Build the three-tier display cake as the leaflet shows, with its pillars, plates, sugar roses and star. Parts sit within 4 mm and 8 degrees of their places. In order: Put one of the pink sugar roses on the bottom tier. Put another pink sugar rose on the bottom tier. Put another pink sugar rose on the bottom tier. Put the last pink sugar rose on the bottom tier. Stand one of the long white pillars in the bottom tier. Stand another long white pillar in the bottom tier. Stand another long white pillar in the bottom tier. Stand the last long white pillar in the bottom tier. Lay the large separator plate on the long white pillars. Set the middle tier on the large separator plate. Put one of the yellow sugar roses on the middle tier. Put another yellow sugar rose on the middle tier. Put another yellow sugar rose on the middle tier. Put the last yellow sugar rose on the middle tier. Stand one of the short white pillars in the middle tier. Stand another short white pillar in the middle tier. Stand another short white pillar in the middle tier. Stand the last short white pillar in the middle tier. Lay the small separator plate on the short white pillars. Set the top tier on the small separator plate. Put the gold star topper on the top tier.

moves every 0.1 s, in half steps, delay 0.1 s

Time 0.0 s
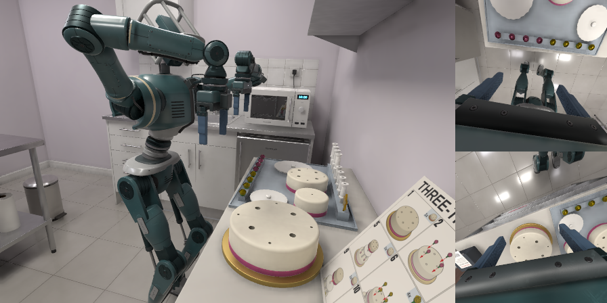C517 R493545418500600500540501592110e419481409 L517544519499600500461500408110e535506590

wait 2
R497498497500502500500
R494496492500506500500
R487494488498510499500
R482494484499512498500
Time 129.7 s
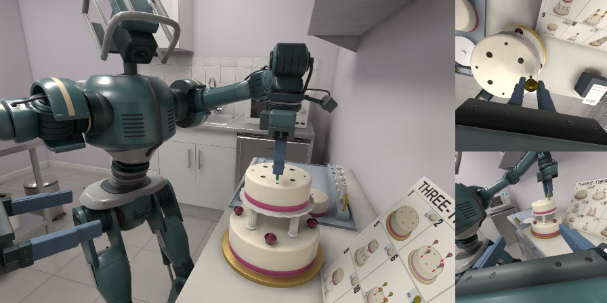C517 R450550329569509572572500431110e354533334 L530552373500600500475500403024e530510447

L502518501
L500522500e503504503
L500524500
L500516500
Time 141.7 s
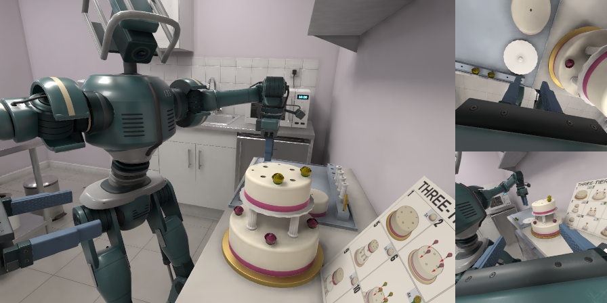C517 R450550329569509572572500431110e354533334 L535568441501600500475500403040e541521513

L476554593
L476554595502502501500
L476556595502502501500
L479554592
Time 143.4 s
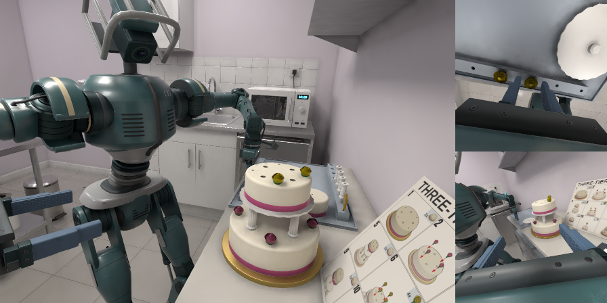C517 R450550329569509572572500431110e354533334 L526603478500600500472500404040e515531550

hold
L500500500500500500477
hold
hold
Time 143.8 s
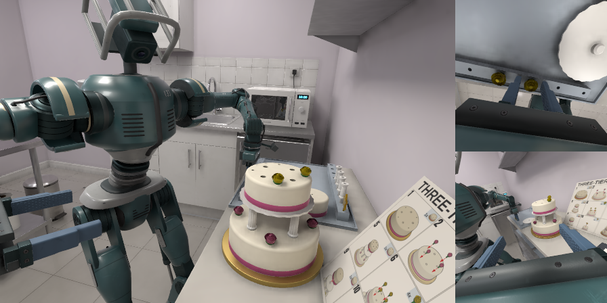C517 R450550329569509572572500431110e354533334 L526605478500600500472500404036e515531550

hold
hold
hold
L500500500500500500493
L500500500500500500504
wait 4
L500474500
L499446498
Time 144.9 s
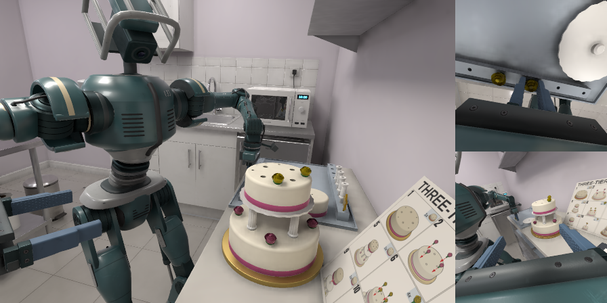C517 R450550329569509572572500431110e354533334 L526605478500600500472500404024e515531550

L497430480
L497428460
L494434436
L493438419502498501500
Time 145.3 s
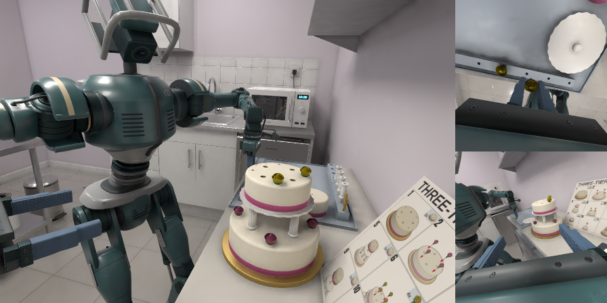C517 R450550329569509572572500431110e354533334 L526591474500600500472500404024e517531548

L491442410e579480409
L491444410500498500500e570470404
L493446410498498499500e558466404
L493444410
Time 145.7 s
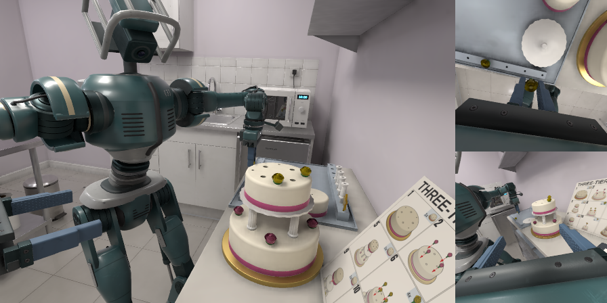C517 R450550329569509572572500431110e354533334 L524580458500600501473501404024e533527530

L491444410499498502500
L491444410500496500500
L491444410
L493444412498498499500
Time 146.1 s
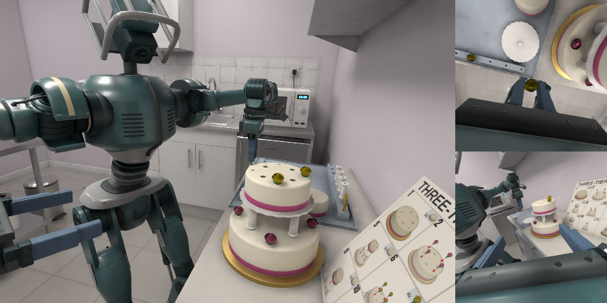C517 R450550329569509572572500431110e354533334 L523567437500600501475501403024e542520508

L493444410
L491446410500498500500
L490450407500496500500e490462407
L491456403e483464409
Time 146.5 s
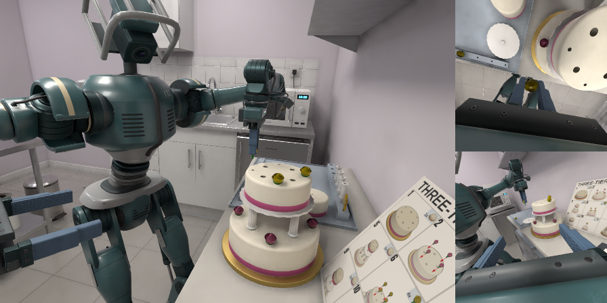C517 R450550329569509572572500431110e354533334 L521555418500600501476501403024e543513488

L492464402498498499500
L493476404
L494502427498498499500
L497522455
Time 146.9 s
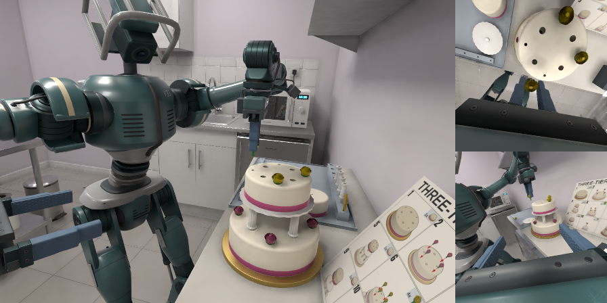C517 R450550329569509572572500431110e354533334 L519548397500600501478501402024e539507468

L501522482
L502510494
hold
hold
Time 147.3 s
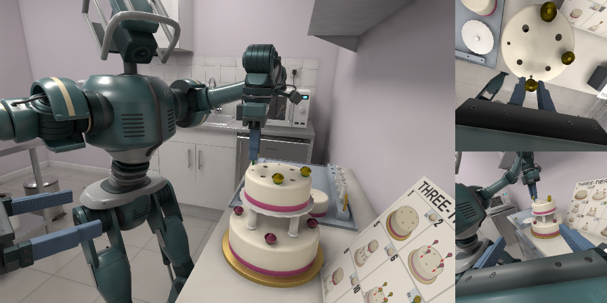C517 R450550329569509572572500431110e354533334 L519551391500600500479500402024e538508463

L500510500
L502518501
L502520501
L500518500
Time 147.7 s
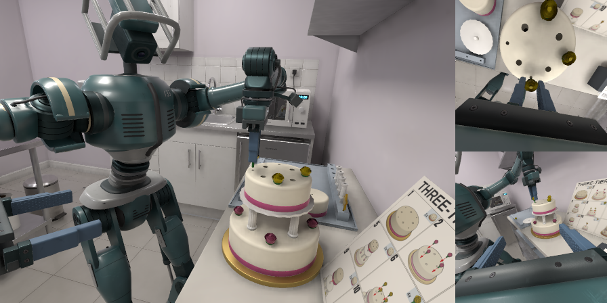C517 R450550329569509572572500431110e354533334 L519553391500600500479500402024e538509463

L500522500
L500524500
L500518500
hold
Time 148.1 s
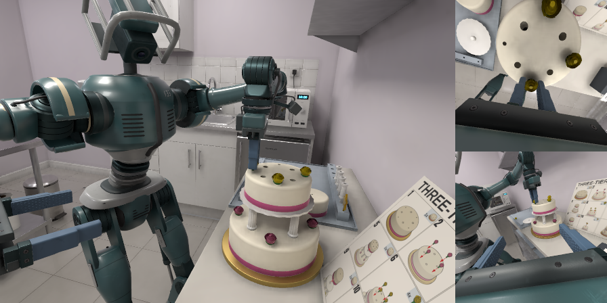C517 R450550329569509572572500431110e354533334 L519557391500600500479500402024e539511463

hold
L500502500500500500517
hold
hold
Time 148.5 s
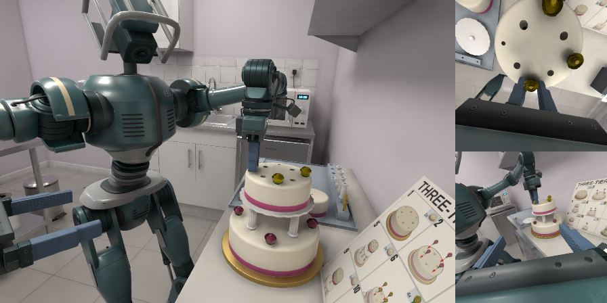C517 R450550329569509572572500431110e354533334 L519558391500600500479500402032e539512463

hold
L500494500
L500468500
L500444506e493468504
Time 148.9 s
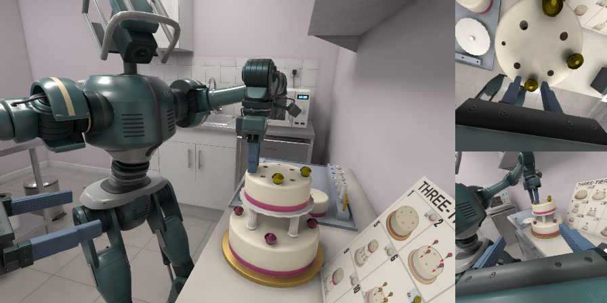C517 R450550329569509572572500431110e354533334 L519557391500600500479500402041e539512463

L504446530
L508468559500502500500
L513500581
L514526592502502501500
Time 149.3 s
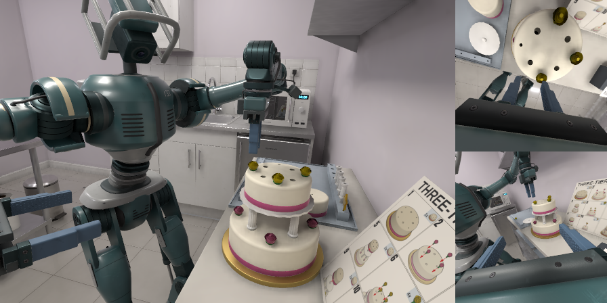C517 R450550329569509572572500431110e354533334 L520548399500600500478500402041e539507469

L513540598502502501500
L511542597
L511544595500502500500e504526599
L511546595
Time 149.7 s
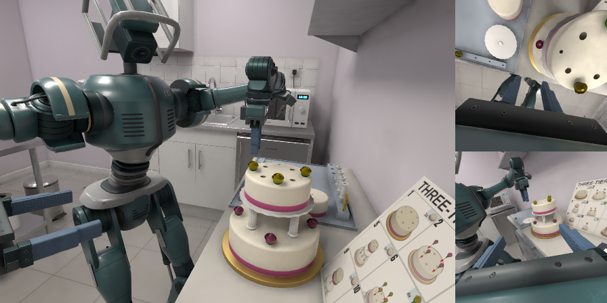C517 R450550329569509572572500431110e354533334 L523556420500600500477500403041e543513488

L509544595502502501500
L509544595502502501500
L511544595
L511544595500502500500
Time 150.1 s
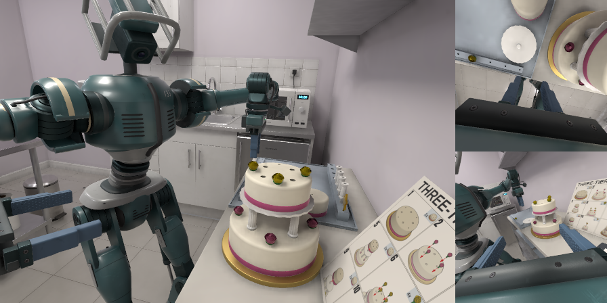C517 R450550329569509572572500431110e354533334 L525566440500600500475500403041e542519510

L509546595
L509546597502502501500
L511544595502502501500
L511544595502504501500
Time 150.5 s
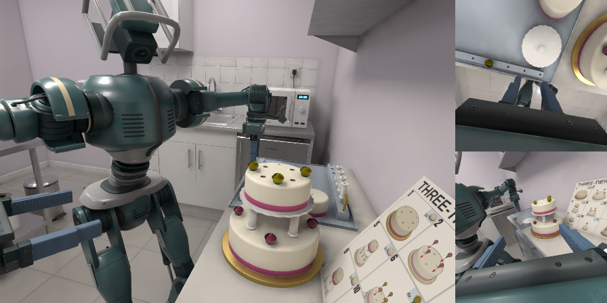C517 R450550329569509572572500431110e354533334 L527575460500600500474500403041e532527532

L510544593
L509544595
L509544595500502500500
L509544588e404512555
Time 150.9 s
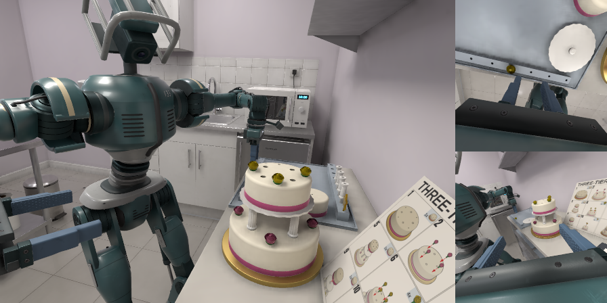C517 R450550329569509572572500431110e354533334 L529584481500600500472500404041e513531551

L508546563e434508533
L504546535e464502516
L502528513e488500505
L501510504
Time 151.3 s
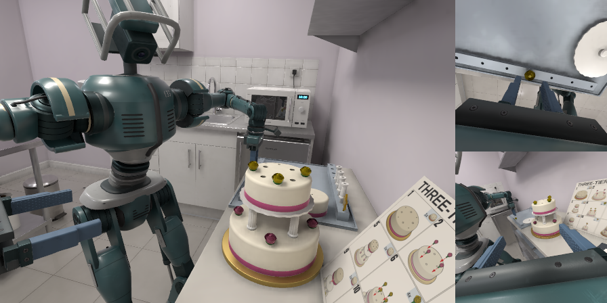C517 R450550329569509572572500431110e354533334 L530593492500600500471500404041e499532560

hold
L500500500
L500504500
L500520500
L500538500
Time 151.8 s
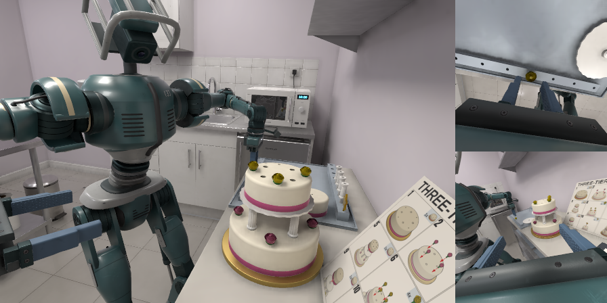C517 R450550329569509572572500431110e354533334 L530595493500600500471500404041e498533560

L500546500
L500544500
L500528500
hold
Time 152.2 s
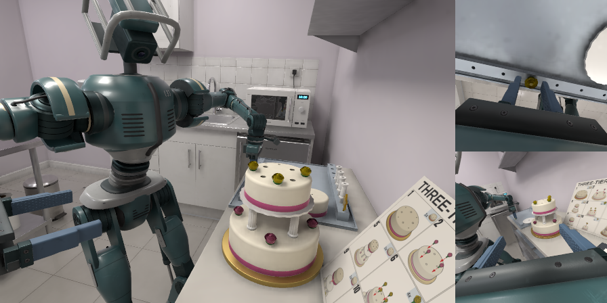C517 R450550329569509572572500431110e354533334 L530603493500600500472500404041e500532559

hold
L500498500500500500477
hold
hold
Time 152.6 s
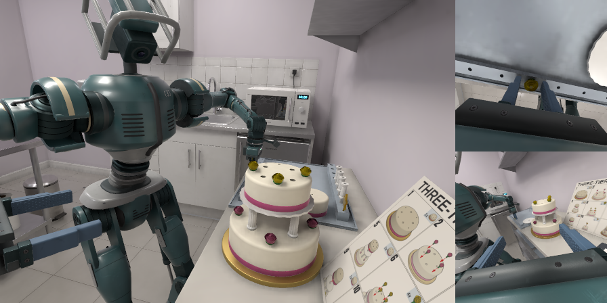C517 R450550329569509572572500431110e354533334 L530604493500600500471500404037e500531559

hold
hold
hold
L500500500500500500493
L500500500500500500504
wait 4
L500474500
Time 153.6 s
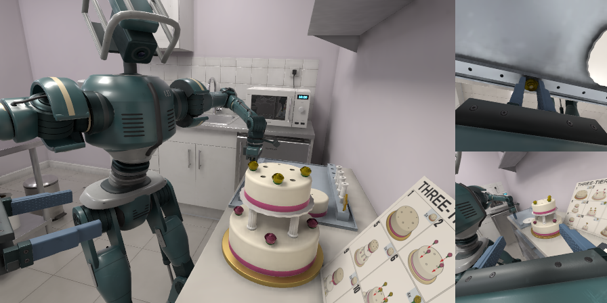C517 R450550329569509572572500431110e354533334 L530604493500600500471500404024e500531559

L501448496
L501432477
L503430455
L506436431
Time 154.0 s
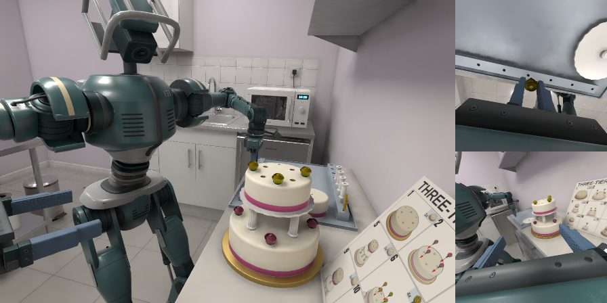C517 R450550329569509572572500431110e354533334 L531593489500600500472500404024e500532559

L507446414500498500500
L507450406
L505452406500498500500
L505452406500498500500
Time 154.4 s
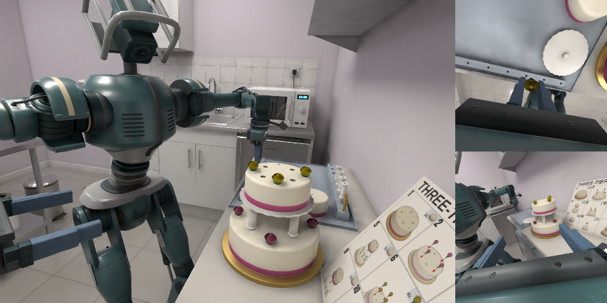C517 R450550329569509572572500431110e354533334 L532582471500600500472500404025e518530548

L507450406500496500500e572470411
L507450406e563466406
L507450406498498499500
L505452406
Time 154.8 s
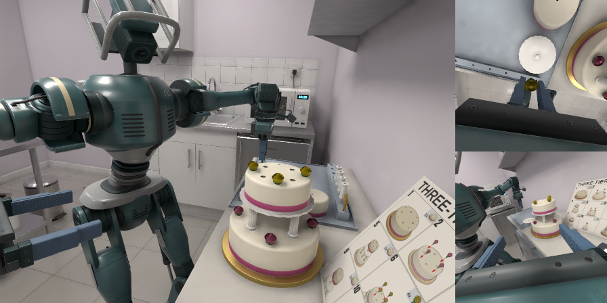C517 R450550329569509572572500431110e354533334 L533571451500600501475501403024e534525528

L507450406498498499500
L507452406
L507450406500498500500
L505450406500498500500
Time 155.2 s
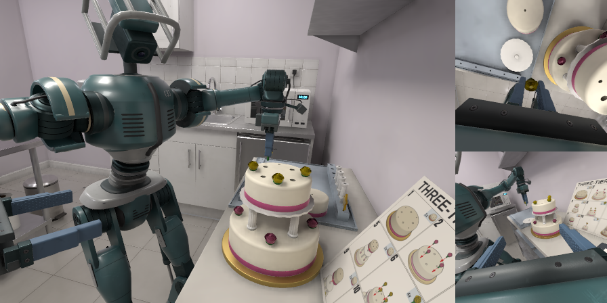C517 R450550329569509572572500431110e354533334 L535561431500600500476500403024e542519507

L505452406498496499500
L507452408e495464411
L506456410
L506482431
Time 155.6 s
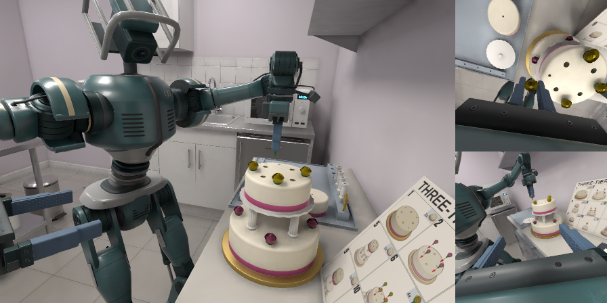C517 R450550329569509572572500431110e354533334 L536551411499600500478500402024e543512487

L503508455500498500500
L504514480
hold
hold
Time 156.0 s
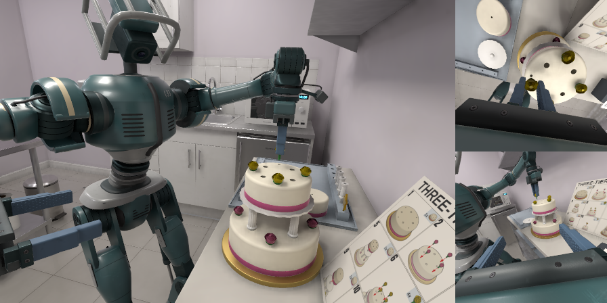C517 R450550329569509572572500431110e354533334 L537551403499600501479500402024e542510476

hold
hold
L500506500
L500512500
L502514501
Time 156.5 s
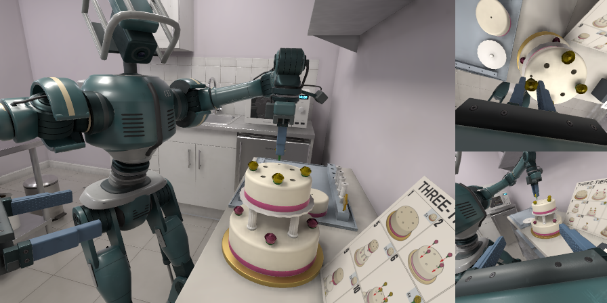C517 R450550329569509572572500431110e354533334 L537551403499600500479500402024e542510476

L502514499
L501514498
L500514500
L500520500
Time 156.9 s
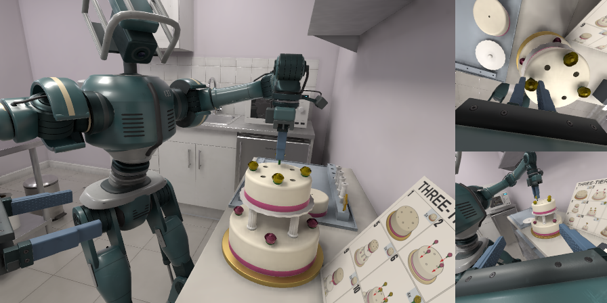C517 R450550329569509572572500431110e354533334 L537554403499600500479500402024e542512476

L500526500
L500518500
hold
hold
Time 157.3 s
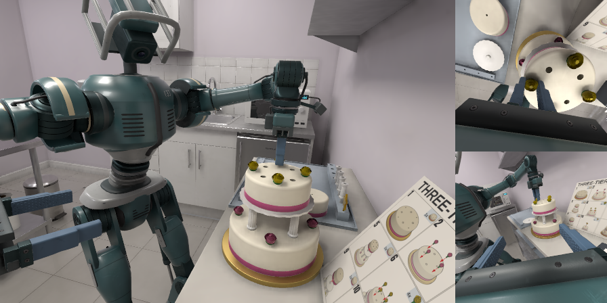C517 R450550329569509572572500431110e354533334 L537558403500600500479500402024e543514477

L500504500500500500517
hold
hold
hold
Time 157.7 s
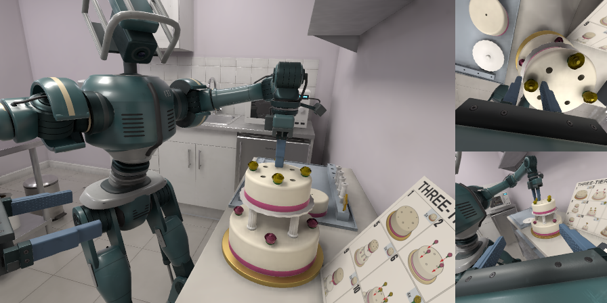C517 R450550329569509572572500431110e354533334 L537559403500600500479500402041e543514477

L502482501
L502454501
L514444508
L537460522500502500500
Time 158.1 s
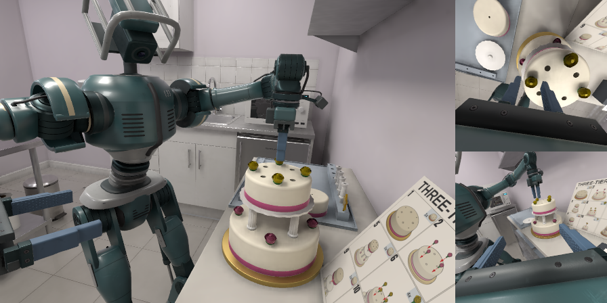C517 R450550329569509572572500431110e354533334 L537552403500600500479500402041e542512477

L563490535500502500500e503496532
L579518542500502500500
L585534544500504500500
L584540546
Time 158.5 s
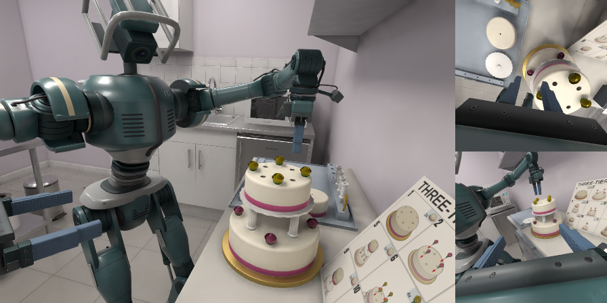C517 R450550329569509572572500431110e354533334 L551552410500600500477500403041e543512482

L582540545501502498500
L584540546501504498500
L583538543e501514523
L584538546500502500500
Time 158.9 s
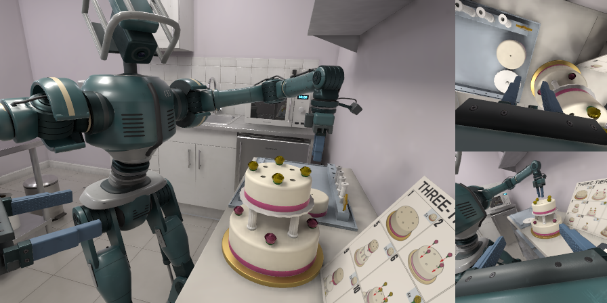C517 R450550329569509572572500431110e354533334 L569560420500600500474500403041e544517489

L585536544500502500497
L584540546500504500500
L582540545
L585540544499502498500
